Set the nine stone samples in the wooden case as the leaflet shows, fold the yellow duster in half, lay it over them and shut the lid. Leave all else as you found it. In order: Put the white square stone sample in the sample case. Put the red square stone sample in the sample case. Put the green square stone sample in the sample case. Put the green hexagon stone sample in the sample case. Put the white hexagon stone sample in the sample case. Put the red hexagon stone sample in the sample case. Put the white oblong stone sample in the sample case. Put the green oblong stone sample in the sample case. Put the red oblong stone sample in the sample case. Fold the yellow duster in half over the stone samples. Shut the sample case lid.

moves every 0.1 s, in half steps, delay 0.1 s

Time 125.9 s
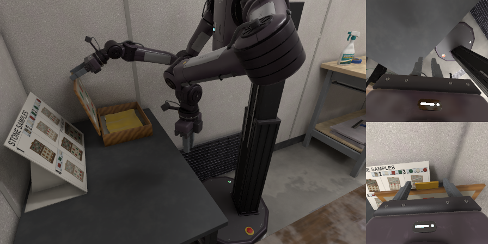C530 R375570475417542464460500592085e503567524 L502616399500600500551500586022e534518339

hold
R503498504500500500471
hold
hold
hold
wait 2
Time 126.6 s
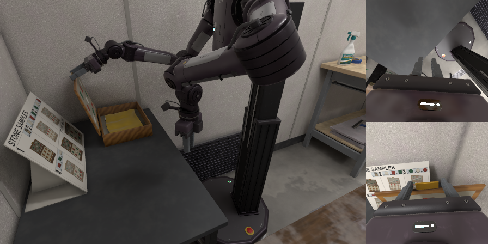C530 R375570475417542464460500592067e503567524 L502616399500600500551500586022e534518339

hold
hold
R508498506
R520496510501500498500
R537494519
R556492526502500496500
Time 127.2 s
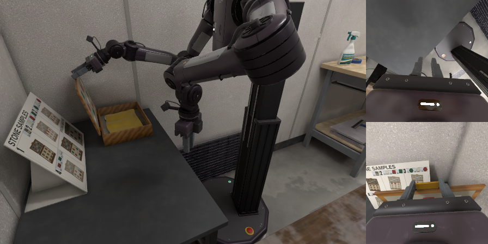C530 R377569476417543464460500592060e505568524 L502616399500600500551500586022e534518339

R574496535503500495500
R589500541504498493500
R598510545505500491500
R600520546505500491500
R596530544502500492500
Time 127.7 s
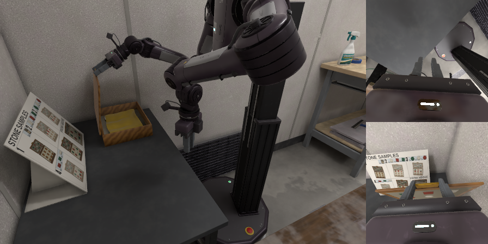C530 R400570485419547465460500592060e521575530 L502616399500600500551500586022e534518339

R594538545504500493500
R590548544503500490500
R586556542503500490500
R581566539502500492500
R576574536502500492500
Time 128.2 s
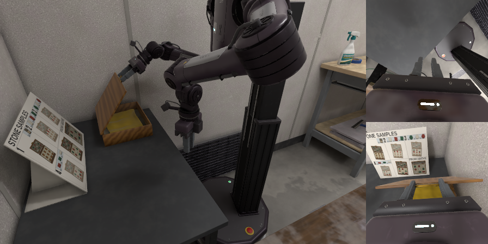C530 R424582496423554466460500592060e546578537 L502616399500600500551500586022e534518339

R570580535503500490500
R562586532502500492500
R553592527502500492500
R545596525502500492500
R537590521501500494500
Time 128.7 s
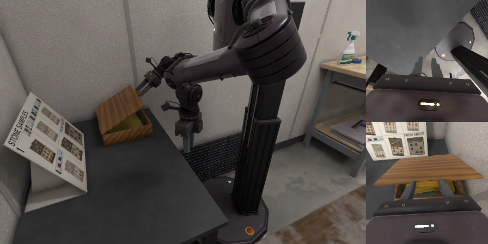C530 R441605503426560468460499592060e567573541 L502616399500600500551500586022e534518339

R528582516501500494500
R520570514503500495500
R514558512503498495500
R509544509
R507530508502500496500
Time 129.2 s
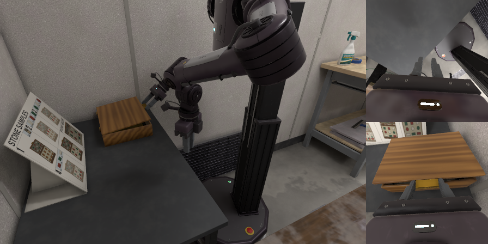C530 R446625505429563469460500592060e571572541 L502616399500600500551500586022e534518339

R505520507
R505514507
R505510507
R505508507
R505506507
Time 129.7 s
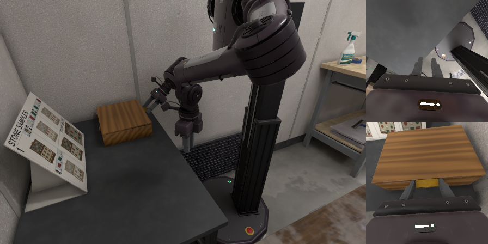C530 R446630506429564469460500592060e571572540 L502616399500600500551500586022e534518339

R504506506
R504508506
R504506506
R504506506499500497520
hold
hold
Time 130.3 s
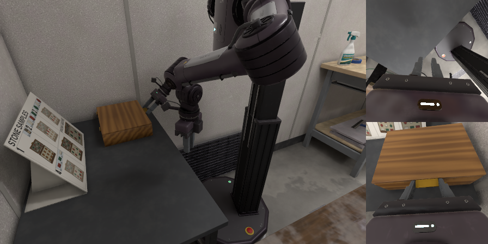C530 R446631506429564469460500592060e570572540 L502616399500600500551500586022e534518339

hold
hold
hold
R505494503
R517484506
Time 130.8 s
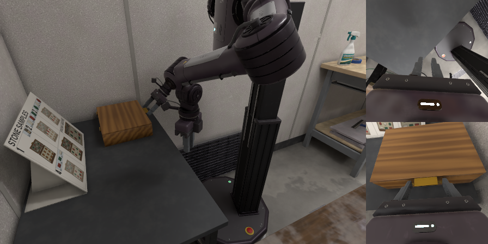C530 R447632506430564469460501592080e570572540 L502616399500600500551500586022e534518339

R529468513
R542450519
R538432517e541476512
R523420512e527482509
R509426505
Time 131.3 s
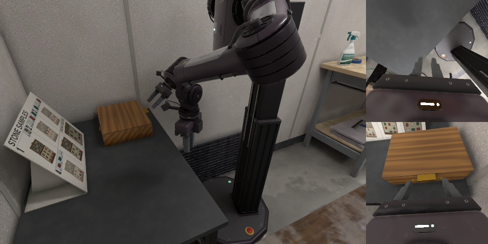C530 R454621510430565469460500592080e579567543 L502616399500600500551500586022e534518339

R502448501
R502470501
hold
hold
R502500501
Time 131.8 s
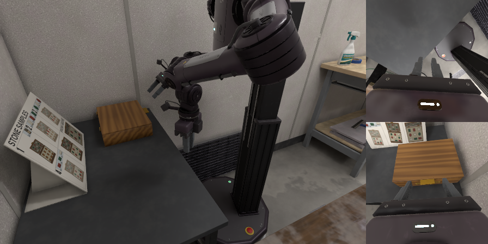C530 R455608510430565469460501592080e581566545 L502616399500600500551500586022e534518339

hold
hold
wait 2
R503500499
hold
R502500501
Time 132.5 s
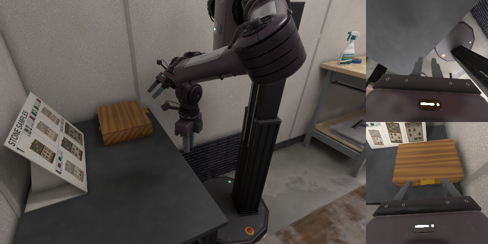C530 R455609510430564469460501592080e580566545 L502616399500600500551500586022e534518339

hold
hold
hold
hold
hold
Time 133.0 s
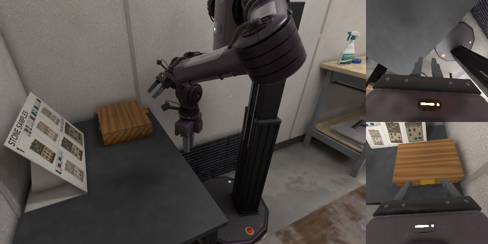C530 R455609510430565469460501592080e580566545 L502616399500600500551500586022e534518339

hold
hold
hold
hold
hold
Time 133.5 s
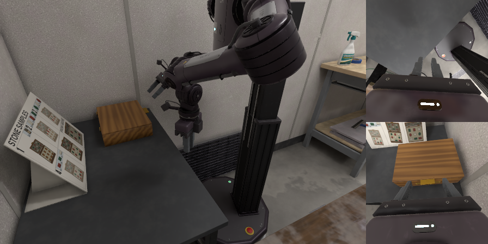C530 R455609510430565469460501592080e580566545 L502616399500600500551500586022e534518339

done
